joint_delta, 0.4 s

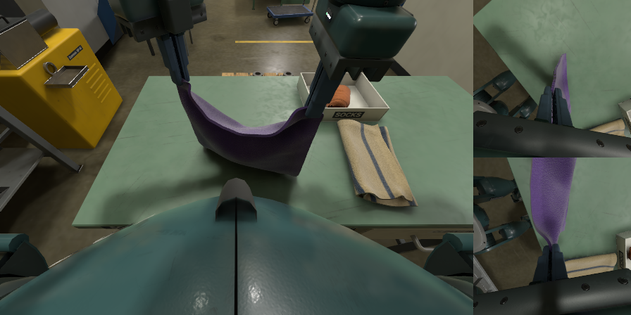R joints 112 38 -76 120 -60 103 2, 312 -112 1098, 0 1 -100, 100 -6 0, 3. L joints 113 31 -85 102 113 -102 119, 402 98 1094, 0 0 -100, 71 -70 -1, 4. Torso joints 348. Base. Head 0 54. Camera 102 0 1265, 58 0 -81, 0 -100 0

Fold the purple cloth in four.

R582518468455557517336497 L625562468595625513780496 T501 B500500500
